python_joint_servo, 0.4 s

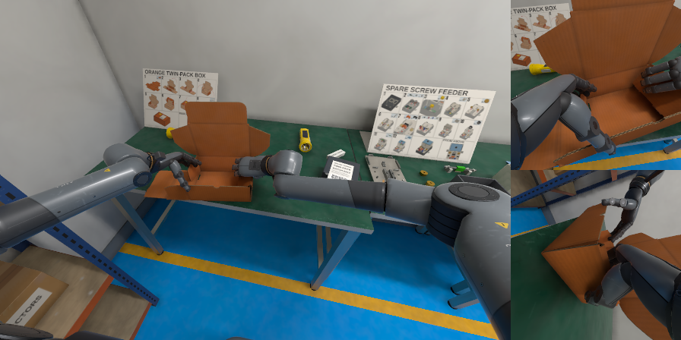R joints 73 35 -88 89 45 -16 -8, 637 122 853, 60 18 -78, -10 98 15, 42, tips 17 19 123, 26 79 125, 6 77 124, -15 74 121. L joints 6 80 -18 116 70 -36 52, 571 310 882, 8 -52 -85, -99 -14 0, 96, tips 17 16 121, 29 -107 123, 6 -109 123, -18 -111 119. Torso joints 593. Base. Head 9 43. Camera 131 12 1353, 72 12 -68, 16 -99 0
right.servo_j([1.267, 0.608, -1.534, 1.559, 0.793, -0.274, -0.133])
right.gripper.move(0.042)
right.move_thumb(0.017, 0.019, 0.123)
right.move_index(0.026, 0.079, 0.125)
right.move_middle(0.006, 0.077, 0.124)
right.move_ring(-0.015, 0.074, 0.121)
left.servo_j([0.102, 1.400, -0.322, 2.025, 1.229, -0.627, 0.916])
left.gripper.move(0.096)
left.move_thumb(0.017, 0.016, 0.121)
left.move_index(0.029, -0.107, 0.123)
left.move_middle(0.006, -0.109, 0.123)
left.move_ring(-0.018, -0.111, 0.119)
torso.move(0.593)
base.move(0.000, 0.000, 0.000)
head.move(0.159, 0.750)

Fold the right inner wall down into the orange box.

right.servo_j([1.269, 0.595, -1.539, 1.551, 0.765, -0.317, -0.135])
right.gripper.move(0.023)
right.move_thumb(0.018, 0.031, 0.122)
right.move_index(0.025, 0.068, 0.124)
right.move_middle(0.006, 0.071, 0.124)
right.move_ring(-0.015, 0.070, 0.121)
left.servo_j([0.111, 1.394, -0.331, 2.013, 1.246, -0.638, 0.912])
left.move_thumb(0.017, 0.014, 0.121)
left.move_index(0.029, -0.109, 0.122)
left.move_middle(0.006, -0.113, 0.122)
left.move_ring(-0.017, -0.102, 0.122)
head.move(0.162, 0.749)
